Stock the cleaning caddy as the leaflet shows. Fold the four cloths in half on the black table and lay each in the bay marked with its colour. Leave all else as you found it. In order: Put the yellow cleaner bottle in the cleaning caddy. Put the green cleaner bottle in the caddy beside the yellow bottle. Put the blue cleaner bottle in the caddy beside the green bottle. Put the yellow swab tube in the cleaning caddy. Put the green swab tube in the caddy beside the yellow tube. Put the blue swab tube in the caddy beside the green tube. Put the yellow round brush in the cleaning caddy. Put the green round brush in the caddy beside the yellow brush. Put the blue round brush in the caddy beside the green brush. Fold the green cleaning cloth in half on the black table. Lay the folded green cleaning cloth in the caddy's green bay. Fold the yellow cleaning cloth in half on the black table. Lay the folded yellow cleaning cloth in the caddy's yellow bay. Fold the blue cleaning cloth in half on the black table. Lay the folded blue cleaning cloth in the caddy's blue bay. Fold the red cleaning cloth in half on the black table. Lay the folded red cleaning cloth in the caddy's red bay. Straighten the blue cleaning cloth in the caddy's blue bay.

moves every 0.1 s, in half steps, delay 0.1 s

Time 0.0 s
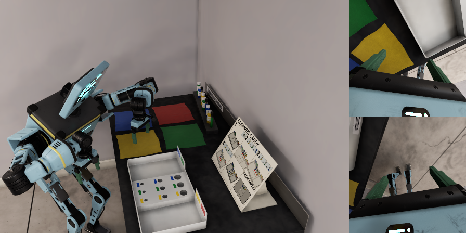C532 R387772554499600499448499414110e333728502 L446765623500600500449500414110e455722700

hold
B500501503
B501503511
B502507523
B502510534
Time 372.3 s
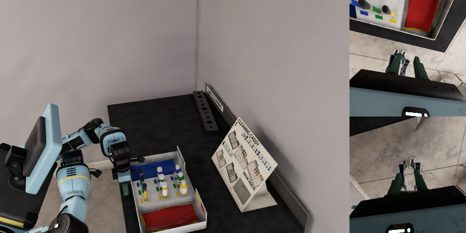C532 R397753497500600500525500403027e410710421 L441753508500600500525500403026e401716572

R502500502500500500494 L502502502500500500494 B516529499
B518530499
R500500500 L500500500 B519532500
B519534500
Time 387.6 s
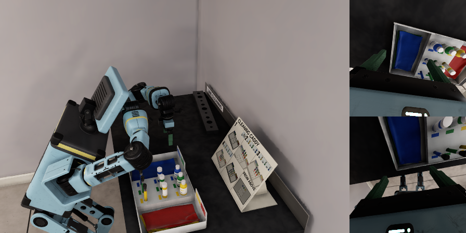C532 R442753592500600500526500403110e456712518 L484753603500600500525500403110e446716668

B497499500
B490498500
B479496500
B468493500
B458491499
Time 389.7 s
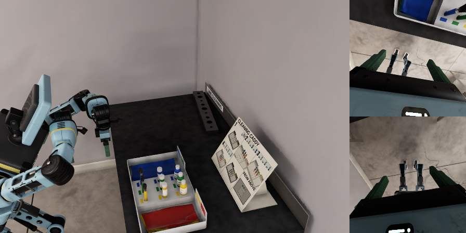C532 R366753572500600500525500403110e379712497 L407753582500600500525500403110e369716648

hold
hold
hold
hold
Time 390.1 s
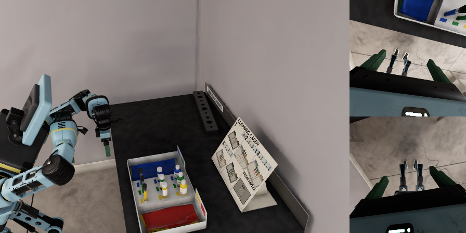C532 R366753572500600500525500403110e379712497 L407753582500600500525500403110e370716648

hold
hold
hold
hold
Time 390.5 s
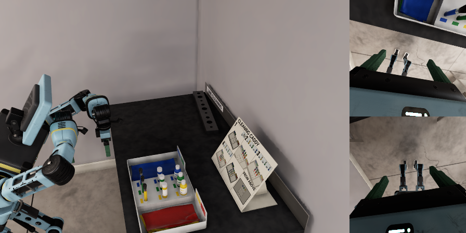C532 R366753572500600500525500403110e379712497 L407753582500600500525500403110e369716648

hold
hold
hold
hold
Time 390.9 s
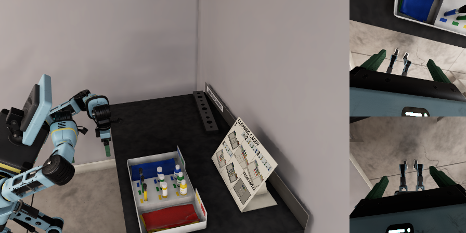C532 R366753572500600500525500403110e379712497 L407753582500600500525500403110e369716648

done
